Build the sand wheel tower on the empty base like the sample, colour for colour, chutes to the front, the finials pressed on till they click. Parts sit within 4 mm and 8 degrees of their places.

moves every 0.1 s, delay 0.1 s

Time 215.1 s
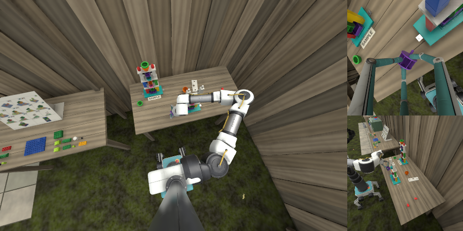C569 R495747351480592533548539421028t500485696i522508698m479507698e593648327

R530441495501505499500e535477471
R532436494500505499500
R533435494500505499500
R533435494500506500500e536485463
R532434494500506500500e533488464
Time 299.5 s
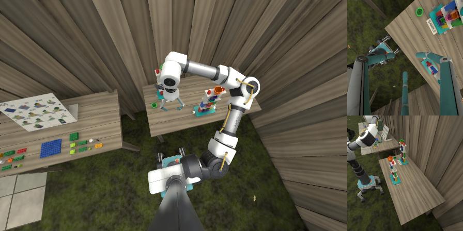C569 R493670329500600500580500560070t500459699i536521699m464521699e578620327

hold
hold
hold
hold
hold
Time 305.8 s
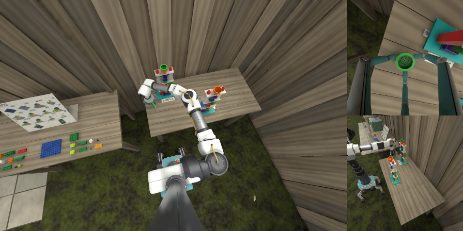C569 R445761380506599515599492510053t500468699i529517699m471517699e521664338

hold
R504495498
R509490498
R519480497
R529470496500501500500
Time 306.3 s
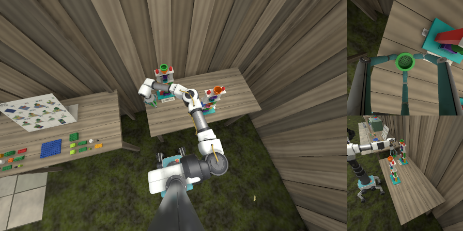C569 R448758379506599516599492510053t500468699i529517699m471517699e525662339

R538459494
R545453493
R548450493i478488494m523488493
R549449493499501499500
R549449494
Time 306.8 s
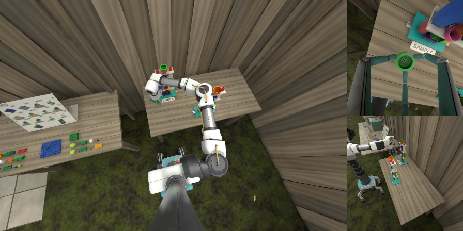C569 R466740377506599516599493509053t500468699i529517699m472517699e545650341

R549448493
R549448493e548472491
R549448493500501499500e548472488
R549448493e548473485
R549449493
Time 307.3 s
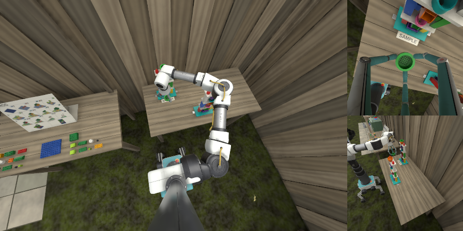C569 R484721375506599516599492508053t500468699i529517699m472517699e561640338

R549449493
R549449493
R549448493499501499500
R549448493
R549448493
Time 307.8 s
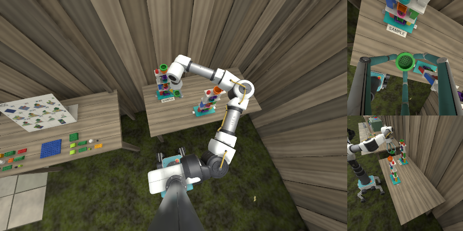C569 R506698373507599515599492508053t500468699i529517699m472517699e584630328

R549449493500501500500
R549448493
R549449492500501499500e534488473
R549449493i477489494
R550451493500501499500
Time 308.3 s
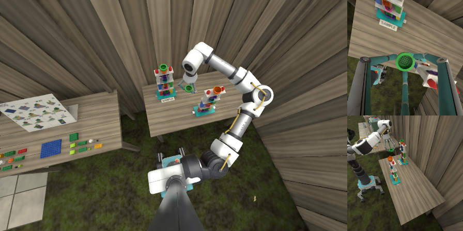C569 R525680370507599515599492507053t500468699i529517699m472517699e595626320

R552457492
R556465492
R561476491
R564486491500501499500
R565494491
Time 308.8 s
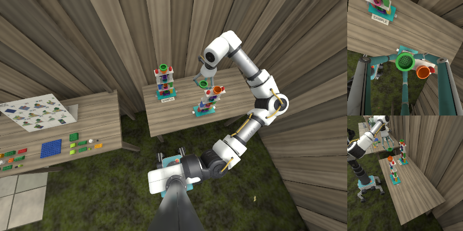C569 R548665368507599515600492506053t500468699i528518699m471517699e608625309

R562501491e532518469
R551508493
R538512494
R522514496
R511513497
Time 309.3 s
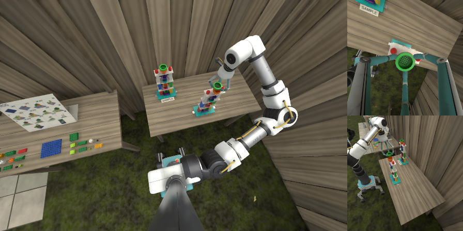C569 R569667366507599515600492505053t500468699i528518699m471517699e619632298

R503508498
hold
hold
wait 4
R498498499
hold
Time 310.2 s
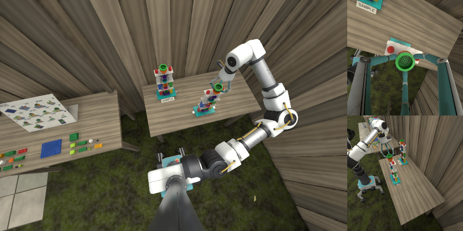C569 R571670365508599515599491505053t500468699i528518699m471517699e621635296

hold
R499499499t500514497m523489493
R500500499
R501501500
R501503500
R501504500
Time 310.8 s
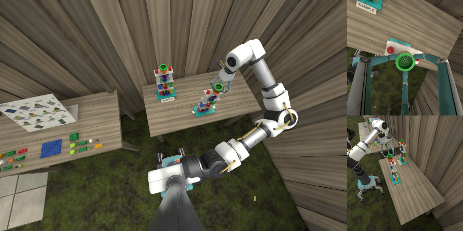C569 R572671366508599515599491505053t500468699i528518699m471517699e622635296

R500505500
R500505499
R499505499
R499505498
R499505498
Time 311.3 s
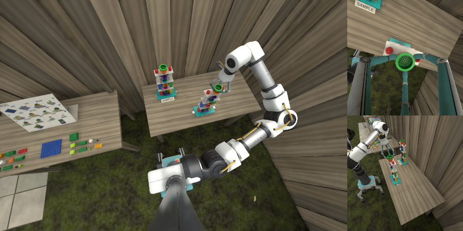C569 R572674366508599515599491505053t500468699i528518699m471517699e622636295

R499505498
R499505498
R499499499
hold
hold
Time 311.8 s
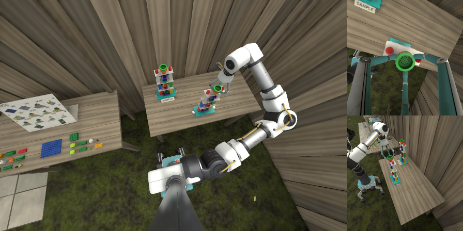C569 R572675366508599515599491505053t500468698i529518699m472517699e622637295

hold
hold
hold
hold
hold
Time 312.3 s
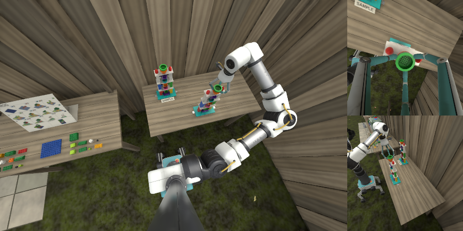C569 R572674366508599515599491505053t500468698i529518699m472517699e622636295

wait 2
R499499498
R499501498
R499502498
R499503499
hold
R499501499
Rt500513498m524489493
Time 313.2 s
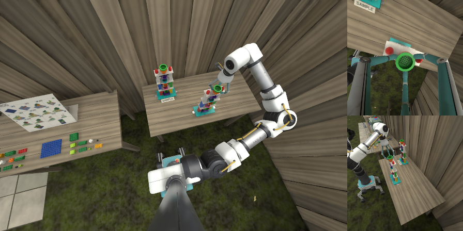C569 R572676366508599515599491505053t500468698i529518699m472517699e622637295

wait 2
Rt500509499i484491496m517492496
Rt500503499i495498499m505498499
Rt500499500i500501500m499500500
Rt500499500i501501500m499501500
Rt500498500i501501500m499501500
Rt500498500i502501500m498501500
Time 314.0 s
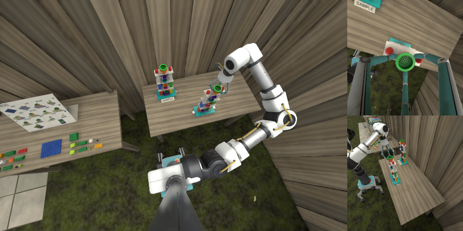C569 R572676366508599515599491505057t500466699i530519699m470518699e622637295

Rt500496500i503502500m497502500
Rt500498500i502501500
Rt500498500i502500500m498501500
Rt500498500
Rm499500500
hold
R499498498
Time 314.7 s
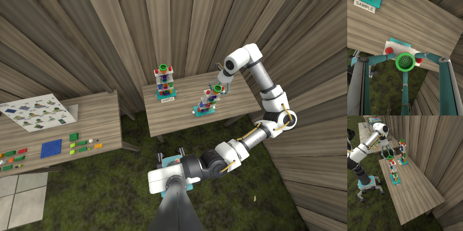C569 R572676366508599515599491505065t500461699i534520699m466520699e622637295

hold
R499497498t500500501
R499493498
R498488495
R497480488
R496473478t500497500i503502500m497501500
R495468468t500491500i508504500m492504500
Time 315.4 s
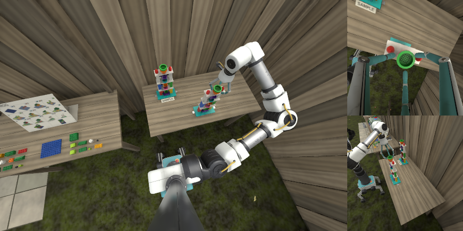C569 R571672364508599515599491505066t500461700i534520699m466520699e622636295

R495467460t500486500i512507500m487507500e506489485
R495468455t500483500i515508500m485509500e509484477
R495470452t500486500i512507500m488507500e510478470
R496475457e508481473
R497482467499501501500e506486478
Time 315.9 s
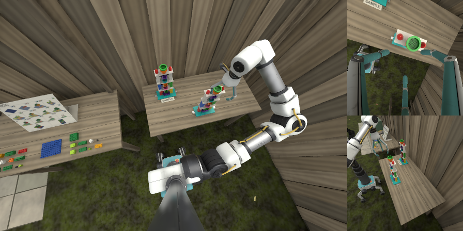C569 R570658346508598516599491505108t500439700i552530699m448530699e625629287

R498489479e504493486
R498494489
Rm499500500
hold
hold
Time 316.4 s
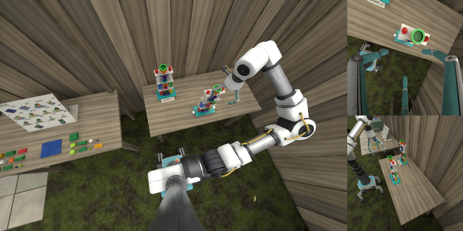C569 R569656341507599515600492504110t500438700i553530699m447530699e626626283

hold
hold
hold
hold
hold
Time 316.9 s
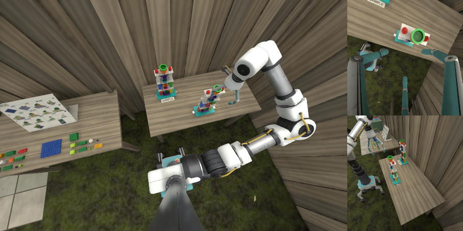C569 R569656341507599515600492504110t500438700i553530699m447530699e626626283

hold
hold
hold
hold
hold
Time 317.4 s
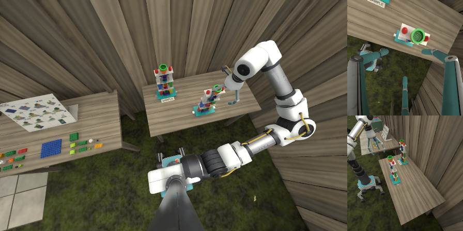C569 R569656341507599515600492504110t500438700i553530699m447530699e626626283

done
